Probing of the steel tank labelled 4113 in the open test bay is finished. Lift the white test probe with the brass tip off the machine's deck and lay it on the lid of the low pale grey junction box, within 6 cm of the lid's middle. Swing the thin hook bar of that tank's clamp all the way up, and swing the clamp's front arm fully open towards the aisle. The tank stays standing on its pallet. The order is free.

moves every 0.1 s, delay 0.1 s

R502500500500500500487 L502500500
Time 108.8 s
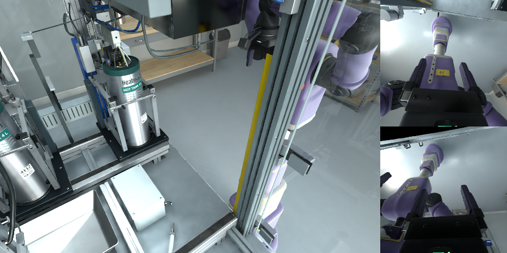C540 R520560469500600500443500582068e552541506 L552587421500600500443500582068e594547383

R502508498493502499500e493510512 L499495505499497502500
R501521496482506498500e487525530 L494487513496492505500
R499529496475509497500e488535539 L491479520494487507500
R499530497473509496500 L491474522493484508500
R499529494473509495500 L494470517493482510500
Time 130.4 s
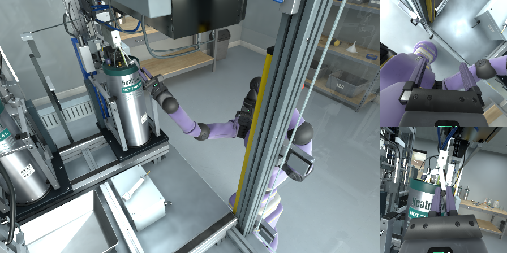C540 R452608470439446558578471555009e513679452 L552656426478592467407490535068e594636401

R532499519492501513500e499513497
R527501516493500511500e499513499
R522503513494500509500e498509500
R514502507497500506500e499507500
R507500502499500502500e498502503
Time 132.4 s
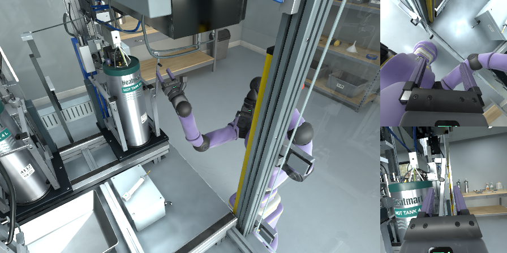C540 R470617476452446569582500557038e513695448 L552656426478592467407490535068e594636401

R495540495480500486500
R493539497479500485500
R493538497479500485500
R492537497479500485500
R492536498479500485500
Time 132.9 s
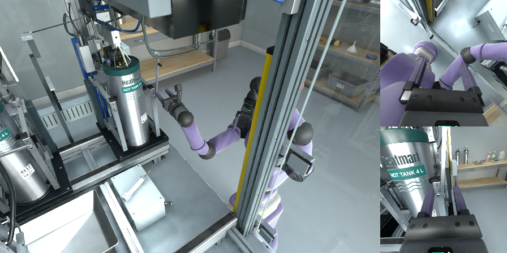C540 R467640473443487581582500558038e519696439 L552656426478592467407490535068e594636402

R489535504481500486500
R486532511484500489500
R485523517490500493500
R486512520496499497500
R489506518
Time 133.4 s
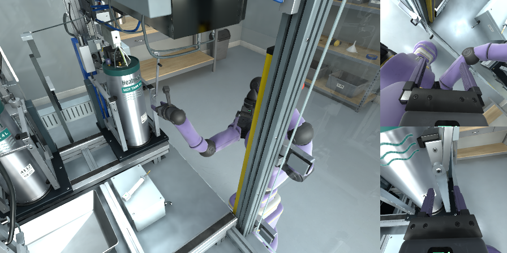C540 R460657476445523580582500557038e518692440 L552656425478592467407490535068e594636402

R492504515
R496501508
R500499502
hold
hold
hold
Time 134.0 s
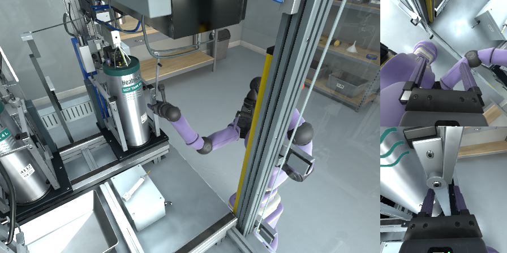C540 R454660483444526579582500558038e516692444 L552656425478592467407490535068e594636401

hold
hold
R501499500
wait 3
R507500504500499500495
R513500508499497500500
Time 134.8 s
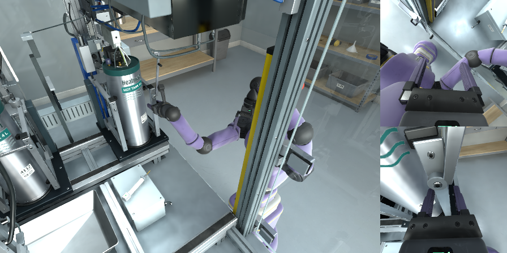C540 R454660483444526579582500558038e515692444 L552656426478592467407490535068e594636402

R517499511500495500500
R524499518500494500500e505507493
R530498527500492501500
R529498531500491501500
R525500533500490500500
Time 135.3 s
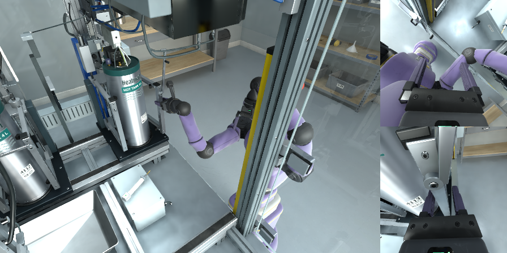C540 R463660491435526572574501567033e518696441 L552656426478592467407490535068e595636402

R523500536500489499500
R521500540500489499500
R518499543500489500500
R514499543500489500500
R511499542501490500500
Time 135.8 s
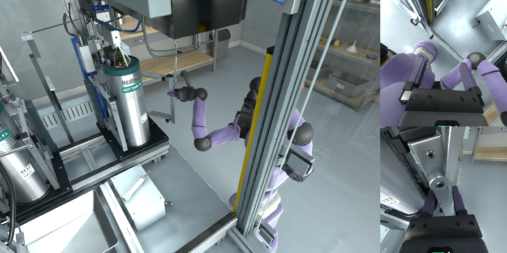C540 R475661512421526555557500582033e514688447 L552656425478592467407490535068e594636401

R507499535501492501500
R504499527500493500500
R502499521500495500500
R502499516500496500500
R502499509
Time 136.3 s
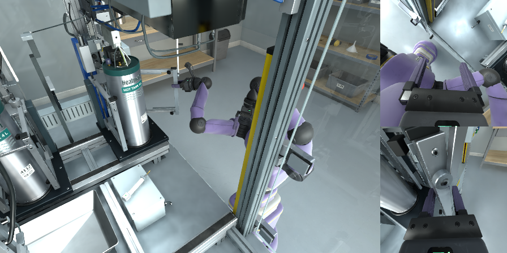C540 R477661530413526542544500590033e509677464 L552656426478592467407490535068e594636401

hold
hold
hold
R509497497500500500522
R517495493
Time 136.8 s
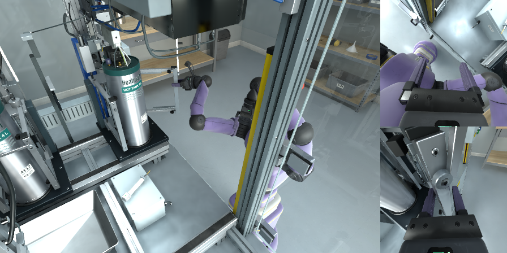C540 R477661532412526540541500591034e509676467 L552656425478592467407490535068e594636401

R527491489
R532489485e507487488
R538488481e515475480
R540487480e521470477
R527491488e515481485
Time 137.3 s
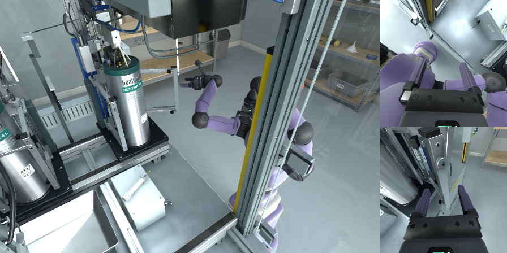C540 R492657526412526540541500591056e513668462 L552656426478592467407490535068e594636401

R510497496
hold
hold
hold
hold
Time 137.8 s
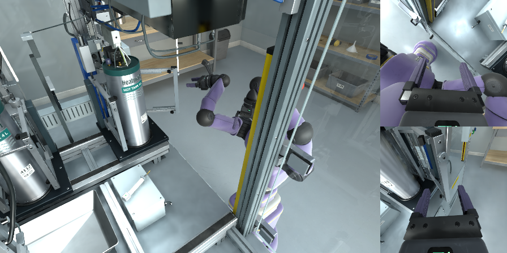C540 R498655523412526540541500591056e517663458 L551656426478592467407490535068e594636401

hold
R503498499
hold
R502499500
hold
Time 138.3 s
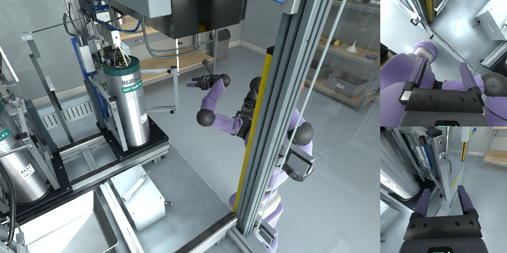C540 R499655523412526540541500591056e517662458 L552656426478592467407490535068e594636401

hold
hold
hold
hold
hold
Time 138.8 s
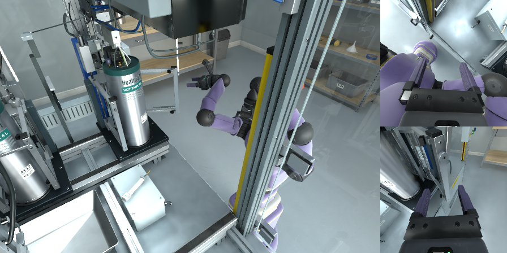C540 R499655523412526540541500591056e517662458 L552656426478592467407490535068e594636401

hold
hold
hold
hold
hold
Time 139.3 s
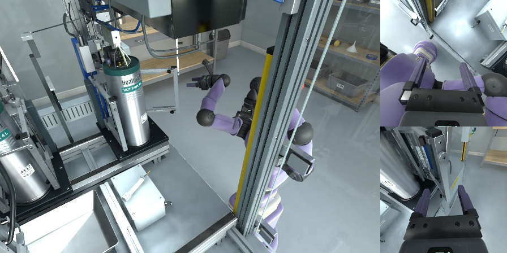C540 R499655523412526540541500591056e517662458 L552656426478592467407490535068e594636401

done
